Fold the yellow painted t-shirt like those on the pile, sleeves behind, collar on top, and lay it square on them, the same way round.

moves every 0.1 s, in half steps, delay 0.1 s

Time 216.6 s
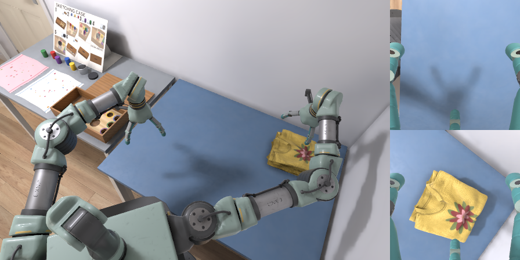C553 R614703415507593535591509459142t500418646i571541647m429541647e591670330 L450703405500600500470500596142t500582646i571459646m429459646e399650355

R497518483491524504500
R497520483491524506500
R497522483490526508500
R497524483490528508500
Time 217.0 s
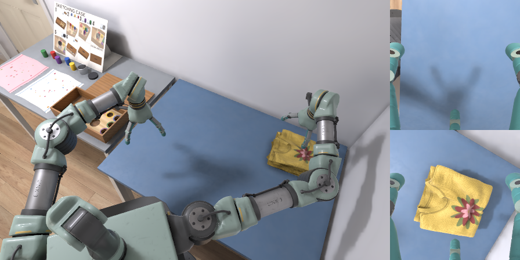C553 R614707413509595529584509446142t500418646i571541647m429541647e591670329 L450703405500600500470500596142t500582646i571459646m429459646e399650355

R497524483490530508500
R497524483490530508500
R497526483488530508500
R497528485488530508500
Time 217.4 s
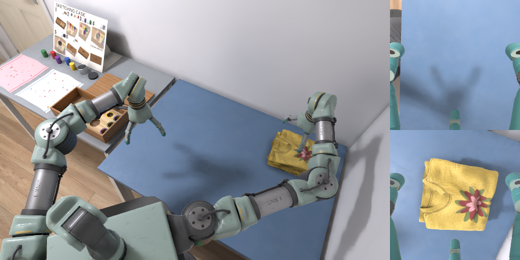C553 R614712410508597522572509431142t500418646i571541647m429541647e591670330 L450703405500600500470500596142t500582646i571459646m429459646e399650355

R498528487488532508500
R498528487488534508500
R498528487488534508500
R498528489488532508500
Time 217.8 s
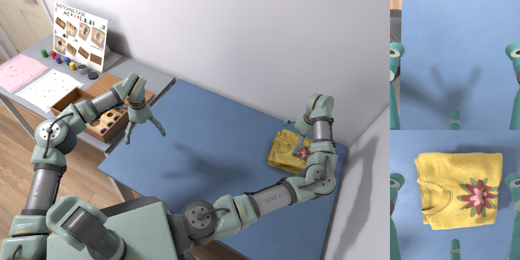C553 R613718408506599513557507418142t500418646i571541647m429541647e590671333 L450703405500600500470500596142t500582646i571459646m429459646e399650355

R498526491488532508500
R499526494488532508500
R499526494488530508500
R499526496493522507500
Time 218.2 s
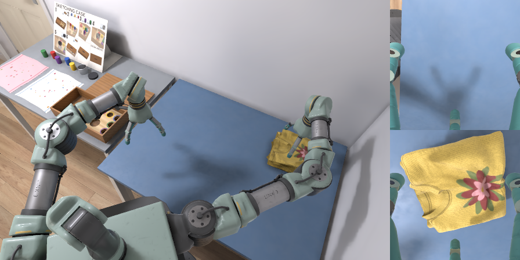C553 R613724406503600505539503408142t500418646i571541647m429541647e589671337 L450703405500600500470500596142t500582646i571459646m429459646e399650355

R497526495495514503500
R497524495
R499524496
R499522496500500500500
